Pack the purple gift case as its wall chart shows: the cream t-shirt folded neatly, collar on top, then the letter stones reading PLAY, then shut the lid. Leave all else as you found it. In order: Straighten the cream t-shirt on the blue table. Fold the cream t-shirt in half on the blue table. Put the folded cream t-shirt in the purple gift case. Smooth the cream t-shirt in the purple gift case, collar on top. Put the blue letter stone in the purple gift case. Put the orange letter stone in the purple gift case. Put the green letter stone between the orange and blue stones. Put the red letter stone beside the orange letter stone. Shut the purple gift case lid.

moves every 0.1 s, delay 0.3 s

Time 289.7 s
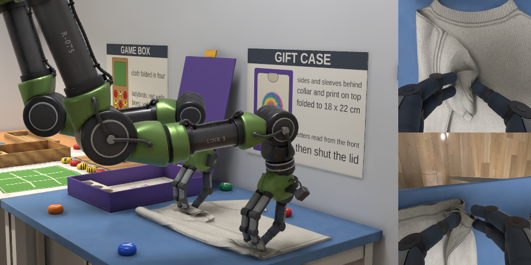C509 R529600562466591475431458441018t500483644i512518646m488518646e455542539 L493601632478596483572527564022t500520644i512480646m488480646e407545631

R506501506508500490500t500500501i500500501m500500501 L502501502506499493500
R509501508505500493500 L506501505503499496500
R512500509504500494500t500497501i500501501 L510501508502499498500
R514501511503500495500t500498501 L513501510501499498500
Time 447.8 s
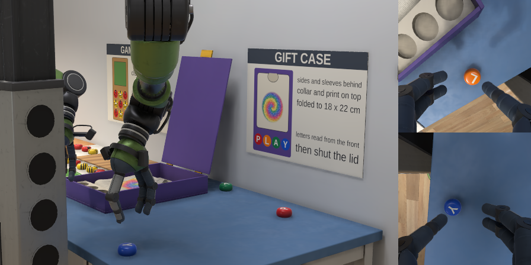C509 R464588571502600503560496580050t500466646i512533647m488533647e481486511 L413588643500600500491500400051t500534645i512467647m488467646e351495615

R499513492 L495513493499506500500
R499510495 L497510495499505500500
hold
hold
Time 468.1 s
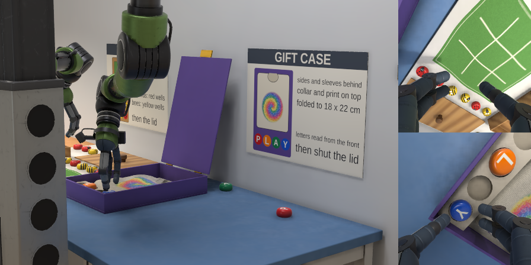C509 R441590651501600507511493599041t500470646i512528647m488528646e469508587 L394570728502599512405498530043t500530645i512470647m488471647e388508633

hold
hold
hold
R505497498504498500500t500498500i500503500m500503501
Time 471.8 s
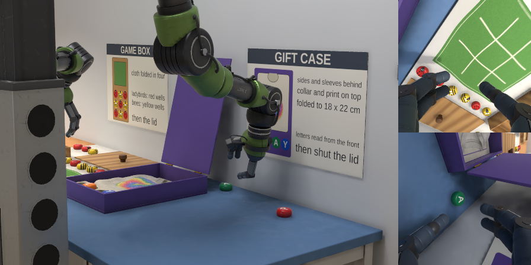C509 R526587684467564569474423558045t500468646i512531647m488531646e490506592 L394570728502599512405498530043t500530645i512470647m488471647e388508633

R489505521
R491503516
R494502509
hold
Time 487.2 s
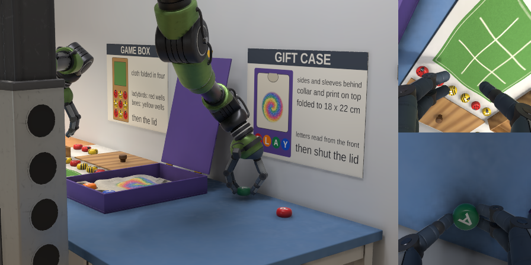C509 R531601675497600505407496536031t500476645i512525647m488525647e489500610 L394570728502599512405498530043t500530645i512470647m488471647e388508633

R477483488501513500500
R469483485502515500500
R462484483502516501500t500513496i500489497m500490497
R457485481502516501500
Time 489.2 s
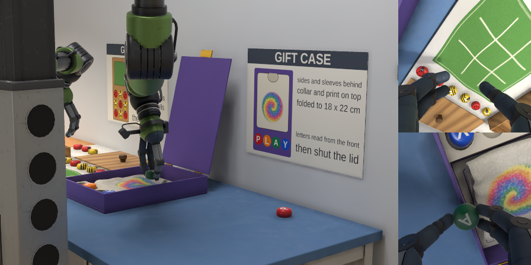C509 R467587660502599511460491591031t500476645i512525647m488524646e472508587 L394570728502599512405498530043t500530645i512470647m488471647e388508633

R458499499500515502500
R463499499499513502500
R466501498498510502500
R470503498498508501500
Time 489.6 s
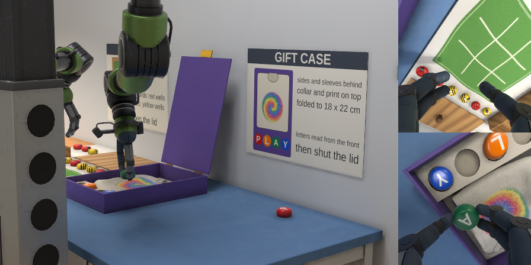C509 R451587660503599511477490597031t500476645i512525647m488524646e469507591 L394570728502599512405498530043t500530645i512470647m488471647e388508633

R473505498498507501500
R477507498498506501500
R481506498498505501500
R487505498
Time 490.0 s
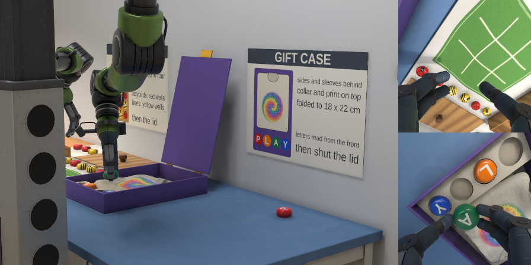C509 R440587660503600509488491599031t500476645i512525647m488524646e466506595 L394570728502599512405498530043t500530645i512470647m488471647e388508633

R491504498499502500500
hold
R497501499500501501500
hold
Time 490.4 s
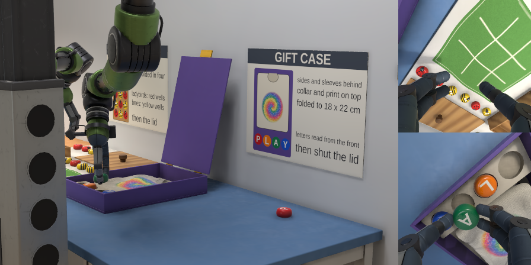C509 R434590660503600507494493600031t500476645i512525647m488524646e463505598 L394570729502599512405498530043t500530645i512470647m488471647e388508633

hold
R500499498500500500500
hold
R500500498
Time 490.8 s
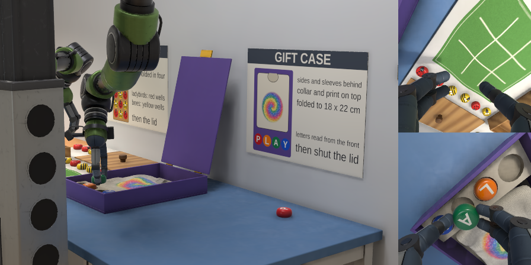C509 R433590660503600507495493600031t500476645i512525647m488524646e463504599 L394570728502599512405498530043t500530645i512470647m488471647e388508633

R501502498
R501504497
R500506497499500500500
R500508497
R500508498
R500508498499500499500
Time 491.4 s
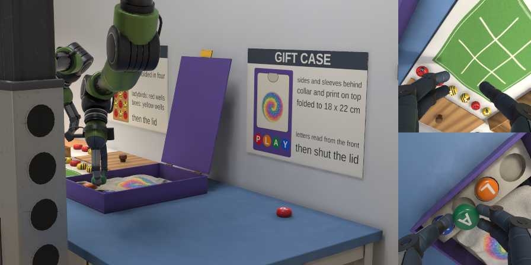C509 R433591660503600507495494600031t500476645i512525647m488524646e463504599 L394570728502599512405498530043t500530645i512470647m488471647e388508633

R500506499
R500505499
hold
hold
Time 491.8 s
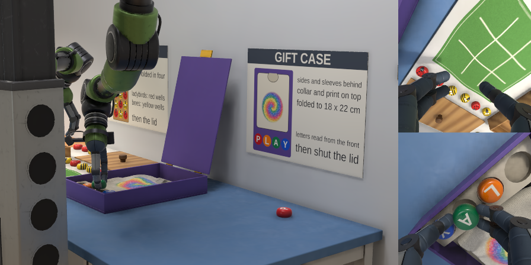C509 R433594659503600505495495600031t500476645i512525647m488524646e462504601 L394570728502599512405498530043t500530645i512470647m488471647e388508633

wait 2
Rt500506499i500494499m500495499
R500499498t500501500i500499500m500499500
Rt500499500i500502500m500502500
Rt500498500i500503500m500503500
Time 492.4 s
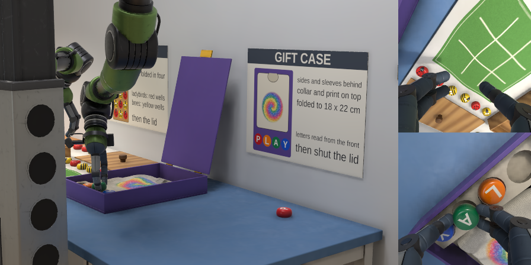C509 R433595659504600505495495600031t500476645i512525647m488524646e462503602 L394570728502599512405498530043t500530645i512470647m488471647e388508633

Rt500497500i500504500m500504500
hold
Rt500497500i500501500m500501500
hold
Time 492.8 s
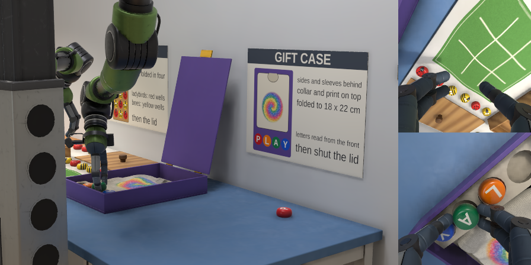C509 R433595659504600505495495600035t500474646i512527647m488526646e462503602 L394570728502599512405498530043t500530645i512470647m488471647e388508633

hold
Rt500499500
R500500498
hold
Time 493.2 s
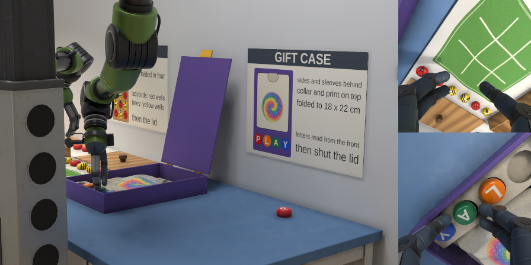C509 R433595659504600505495495600041t500471646i512529647m488528646e462503602 L394570728502599512405498530043t500530645i512470647m488471647e388508633

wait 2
R500497498501500501500
R500494498502500501500
R501491498504500501500
R501488499506499501500
R502486499508499501500
R503484499509499501500
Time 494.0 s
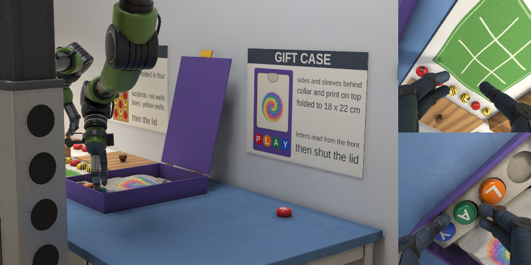C509 R433594659503600505495495600041t500471646i512529647m488528646e462504601 L394570728502599512405498530043t500530645i512470647m488471647e388508633

R506486500509498500500
R509489500508497499500
R517493498506495498500
R526495497505494498500
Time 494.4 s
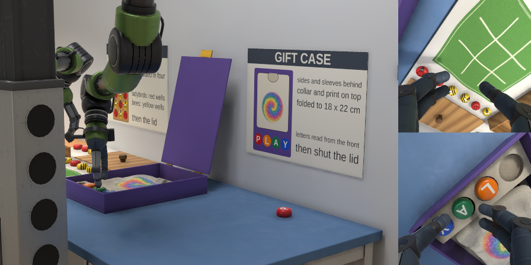C509 R434590659502599513494487599041t500471646i512529647m488528646e465506595 L394570728502599512405498530043t500530645i512470647m488471647e388508633

R538497494505493497500
R547497492505493496500
R555498489504493496500
R560498488504493496500
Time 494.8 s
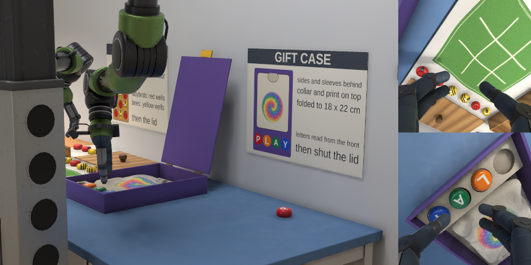C509 R438587660502598520489480597041t500471646i512529647m488528646e468507588 L394570728502599512405498530043t500530645i512470647m488471647e388508633

R563498486504493496500
R564498486504493496500
R562499485504493496500
R560500486503493496500
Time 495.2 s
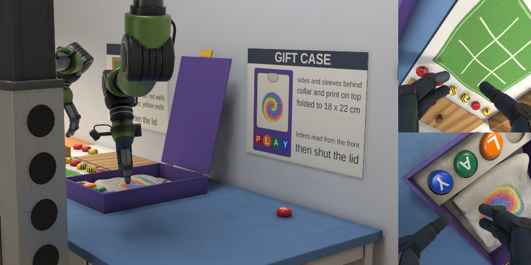C509 R454587657504597525481476595041t500471646i512529647m488528646e472509579 L394570728502599512405498530043t500530645i512470647m488471647e388508633

R559500486500494497500
R558500487497494497500
R559500486494495498500
R560500485493495499500
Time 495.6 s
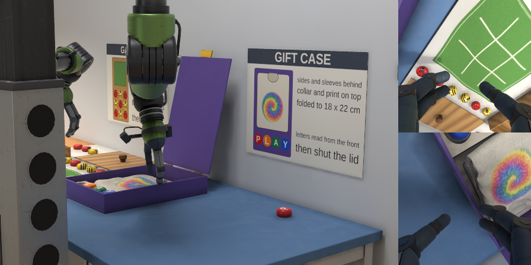C509 R474586653505596529473473592041t500471646i512529647m488528646e475509569 L394570728502599512405498530043t500530645i512470647m488471647e388508633

R561500484493495499500
R562501483493495499500
R562501482493495499500
R562502482493496499500
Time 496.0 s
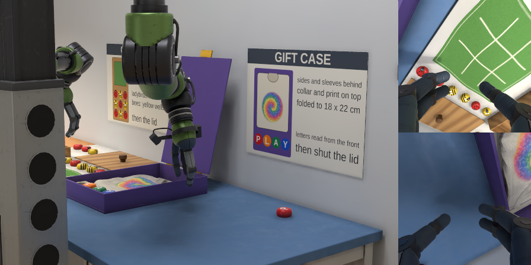C509 R493587649504597525466478591041t500471646i512529647m488528646e474509568 L394570728502599512405498530043t500530645i512470647m488471647e388508633

R560502483493496499500
R558502484493496499500
R554502485493495499500
R551503487493495499500
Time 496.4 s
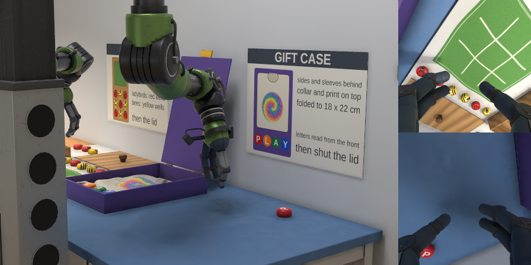C509 R513587644503598518461484591041t500471646i512529647m488528646e474509571 L394570728502599512405498530043t500530645i512470647m488471647e388508633

R546503488493495499500
R542503490493495499500
R537505492494496500500
R532508493495497500500
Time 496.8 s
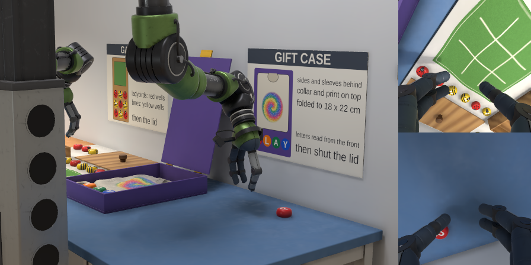C509 R531588639502599511457491590041t500471646i512529647m488528646e478509577 L394570728502599512405498530043t500530645i512470647m488471647e388508633

R529511494497498501500
R525513495497498501500
R521514496498498501500
R516513497498498501500
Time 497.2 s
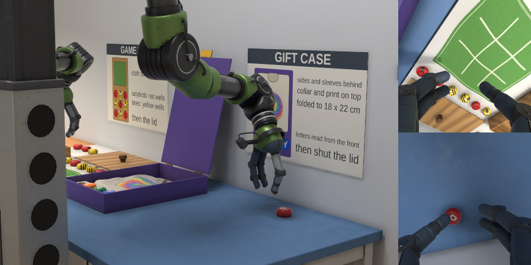C509 R543590636502600504452497588041t500471646i512529647m488528646e484508584 L394570728502599512405498530043t500530645i512470647m488471647e388508633

R512511498
R508508498
R504505499499500500500
hold
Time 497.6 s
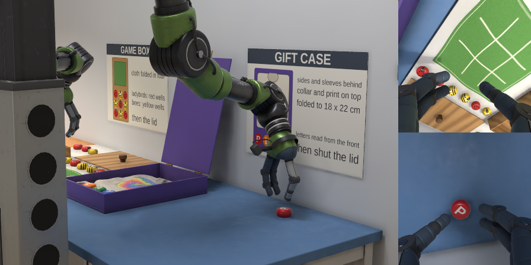C509 R551594635500600501450499587041t500471646i512529647m488528646e489507588 L394570728502599512405498530043t500530645i512470647m488471647e388508633

hold
hold
hold
R500501499t500496500i500503500m500504500
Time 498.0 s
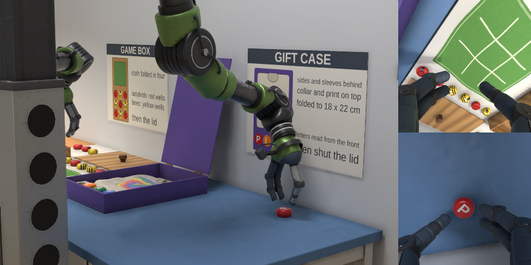C509 R553597634500600500450500587041t500471646i512529647m488528646e491506590 L394570728502599512405498530043t500530645i512470647m488471647e388508633

R500502499500501500500
R499505498500502500500
R499507498500503500500
R499509497500504500500
R499510498
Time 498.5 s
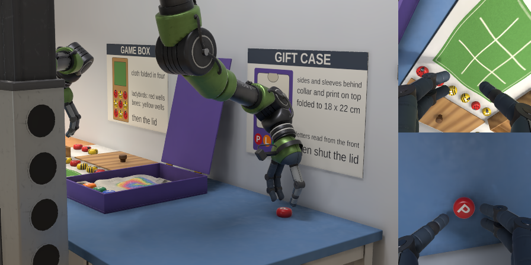C509 R553597634500600500450500587046t500468646i512531647m488531646e492506591 L394570728502599512405498530043t500530645i512470647m488471647e388508633

R499512498
R499513499501501500500
R500512499
R500510499
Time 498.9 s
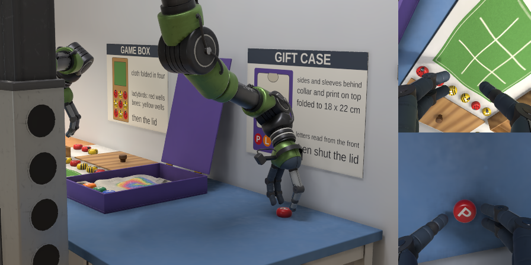C509 R553600634500600500454500589048t500467646i512531647m488532646e493505592 L394570728502599512405498530043t500530645i512470647m488471647e388508633

hold
hold
hold
hold
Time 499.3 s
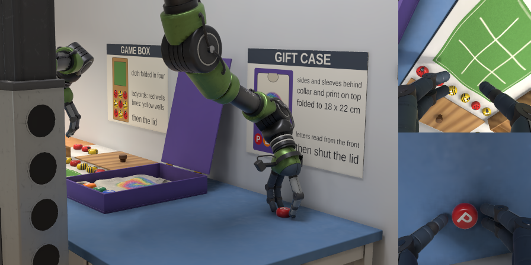C509 R553604634500600500454499589048t500467646i512531647m488532646e495504594 L394570728502599512405498530043t500530645i512470647m488471647e388508633

Rt500505500i500495500m500496500
Ri500494500m500495500
Rt500505500
Rt500506500i500494500m500495500
Rt500506500i500494500m500495500
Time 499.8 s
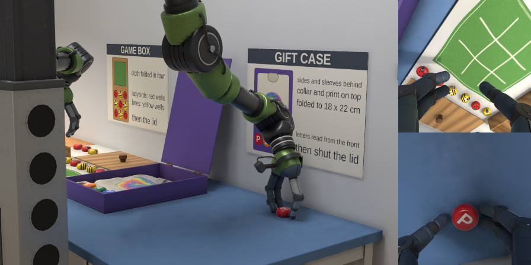C509 R553604634500600500454499589047t500467646i512531647m488532646e495504594 L394570728502599512405498530043t500530645i512470647m488471647e388508633

Rt500506500i500494500
Rt500500499i500499499m500495500
Rt500504499i500496499m500499500
Rt500509497i500492497m500495498
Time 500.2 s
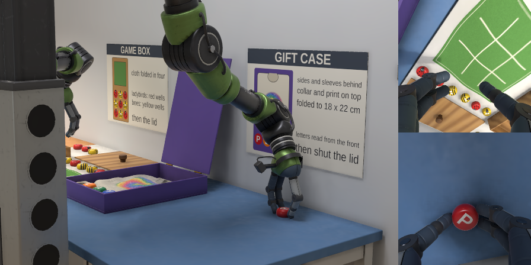C509 R553604634500600500454499589033t500474646i512524648m488525647e495504594 L394570728502599512405498530043t500530645i512470647m488471647e388508633

Rt500515496i500489497m500493498
Rt500513496
hold
Rm500492498
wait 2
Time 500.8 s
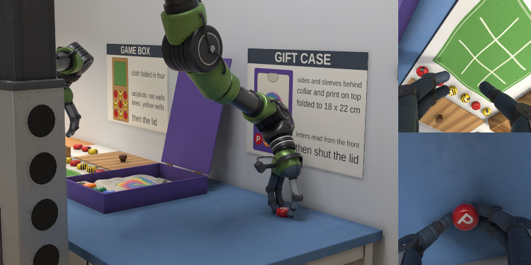C509 R553605634500600500454499589031t500476645i512524647m488524646e495504594 L394570728502599512405498530043t500530645i512470647m488471647e388508633

R499497499500501500500
R499495499500502500500
R498491499500504500500
R497488499500505500500
R495485499500507500500
R492483499500509500500
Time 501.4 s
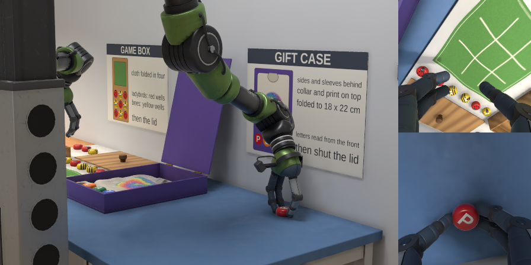C509 R553604634500600500455499589031t500476645i512524647m488524646e495504594 L394570728502599512405498530043t500530645i512470647m488471647e388508633

R489482499502512500500
R484483499503515500500
R477484501504518500500
R471485504505520500500
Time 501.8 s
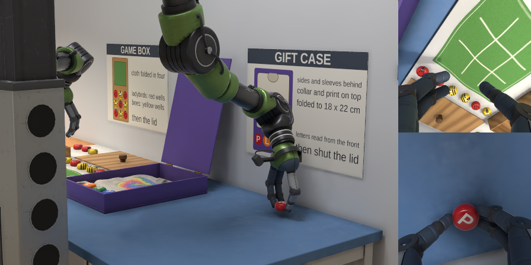C509 R551600634500600500461499592031t500476645i512524647m488524646e493505592 L394570728502599512405498530043t500530645i512470647m488471647e388508633

R463485507505521500500
R457486509506521500500
R452486511506521500500t500512496i500488496m500491497
R448488512506521501500t500513496m500490497
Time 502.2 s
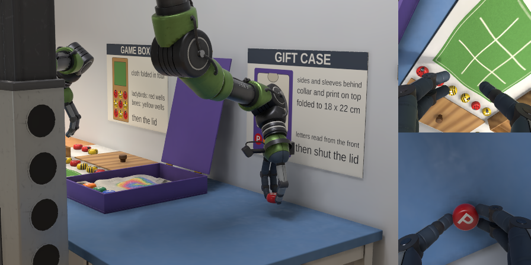C509 R546595634500600504476497597031t500476645i512524647m488524646e489507588 L394570728502599512405498530043t500530645i512470647m488471647e388508633

R445489514506522501500
R444490515505522501500
R445491515505521501500
R446493515505521501500
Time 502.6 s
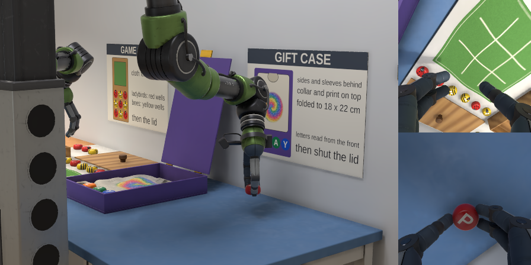C509 R531590638503599510502490599031t500476645i512524647m488524646e482508582 L394570728502599512405498530043t500530645i512470647m488471647e388508633

R448495516504521501500
R449497516503521502500
R449497517501521503500
R448498518501521505500
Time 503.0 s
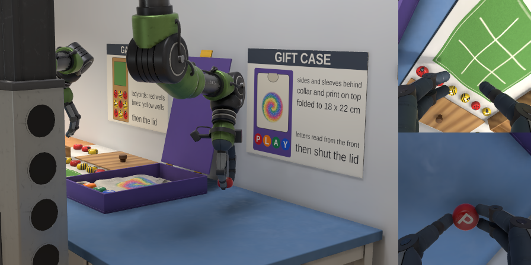C509 R514588643506599515525484596031t500476645i512524647m488524646e477509577 L394570728502599512405498530043t500530645i512470647m488471647e388508633

R447498519500521505500
R445498520500521505500
R444498521500521505500
R444498522500521505500
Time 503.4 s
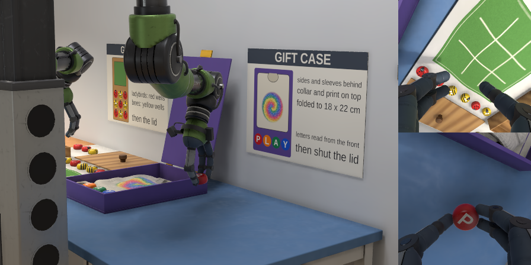C509 R497587648508599515547483587031t500476645i512524647m488524646e476509575 L394570728502599512405498530043t500530645i512470647m488471647e388508633

R444498523500521505500
R444498523500521505500
R444498523500521505500
R445498523500521505500
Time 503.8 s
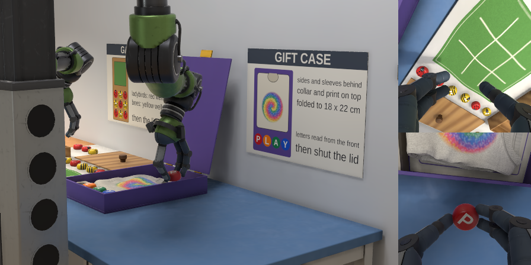C509 R480586655506599513566486574031t500476645i512524647m488524646e475509577 L394570728502599512405498530043t500530645i512470647m488471647e388508633

R446499522500522505500
R448499522500522505500
R450499521500522505500
R452499520500521505500
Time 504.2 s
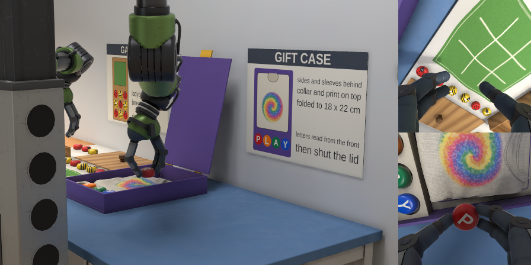C509 R465586661505599511580489559031t500476645i512524647m488524646e475509582 L394570728502599512405498530043t500530645i512470647m488471647e388508633

R455499519500521505500
R457499518500520504500
R460499516500519503500
R463500514499517503500
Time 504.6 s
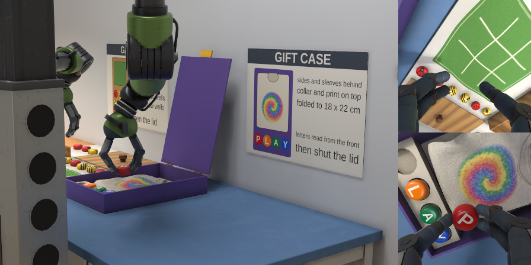C509 R446586669503600509593494536031t500476645i512524647m488524646e473508587 L394570728502599512405498530043t500530645i512470647m488471647e388508633

R466502513498515502500
R468504512497514502500t500511497i500489497m500492498
R469506511496513501500t500508498i500491498m500493498
R471507511496513501500t500509498i500490498
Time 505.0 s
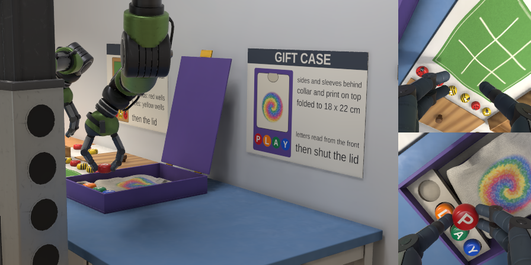C509 R433586674501600508599497515031t500476645i512524647m488524646e470507592 L394570728502599512405498530043t500530645i512470647m488471647e388508633

R475507509497512501500i500491498
R479507507497510501500
R485505504498508501500
R489503503499506500500
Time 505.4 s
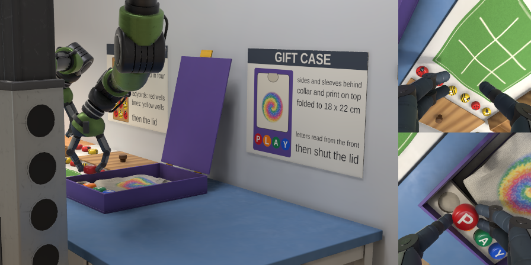C509 R423587679501600504600499500031t500476645i512524647m488524646e466505599 L394570728502599512405498530043t500530645i512470647m488471647e388508633

R494502501
hold
hold
R500499499500500501500
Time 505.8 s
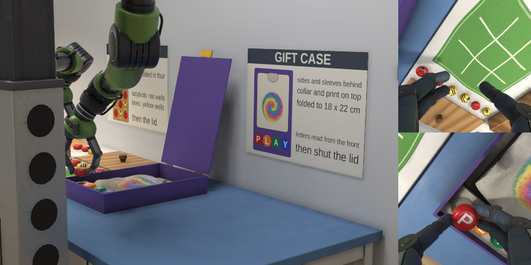C509 R417590681500600500600500490031t500475646i512524647m488524646e463503603 L394570728502599512405498530043t500530645i512470647m488471647e388508633

R500499499
hold
R500499499500500500500
R500500499
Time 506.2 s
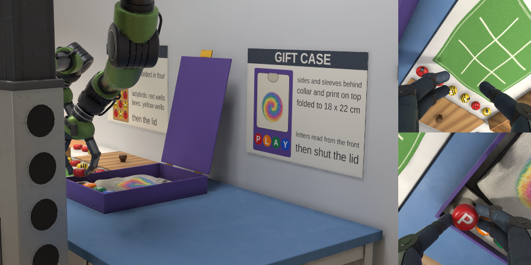C509 R416590681501600500599499489031t500475646i512524647m488524646e462503604 L394570728502599512405498530043t500530645i512470647m488471647e388508633

R501502499
R501505499
R502507499
R502509499
R501510499
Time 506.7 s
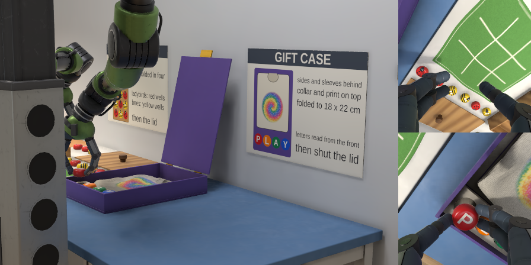C509 R416590681500600500599500489031t500475646i512524647m488524646e462503604 L394570728502599512405498530043t500530645i512470647m488471647e388508633

R501509499
R500508499
R500505499
hold
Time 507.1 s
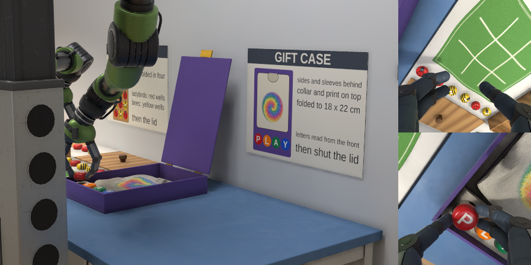C509 R417593681500600500599500489031t500475646i512524647m488524646e462502605 L394570728502599512405498530043t500530645i512470647m488471647e388508633

hold
hold
hold
R501500498t500505499i500495499m500497499
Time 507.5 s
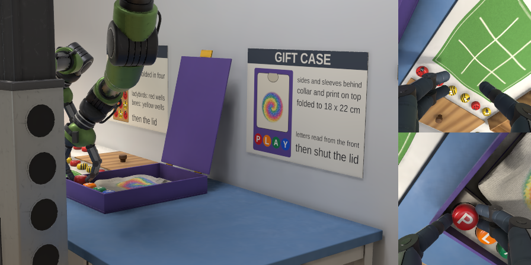C509 R417595681500600500599500489031t500475646i512524647m488524646e462502606 L394570728502599512405498530043t500530645i512470647m488471647e388508633

R502500498t500499500i500499500m500499500
Rt500498500i500502500m500502500
Rt500497500i500503500m500503500
Rt500498500i500504500m500504500
Rt500498500m500502500
hold
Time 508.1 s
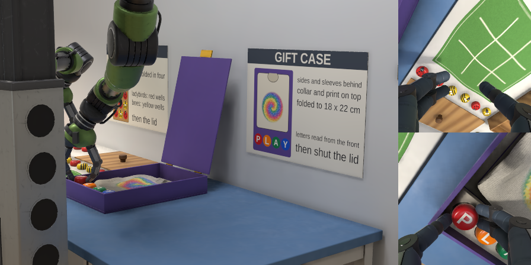C509 R417595681500600500599500489034t500473646i512525647m488524646e462502606 L394570728502599512405498530043t500530645i512470647m488471647e388508633

hold
R500497499
R500495499501499500500
R501491499502499500500
R501488498503499499500i500500499
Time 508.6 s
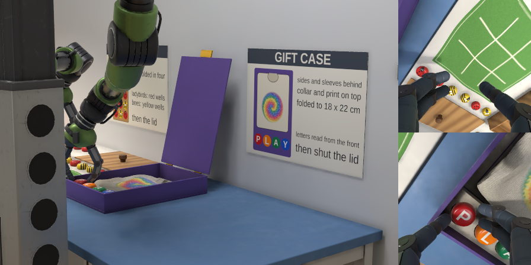C509 R417595681500600500599500489039t500471646i512528647m488527646e462502606 L394570728502599512405498530043t500530645i512470647m488471647e388508633

R502484498504499499500
R503480497505498499500
R504476498507496498500m500501500
R507473497509493496500
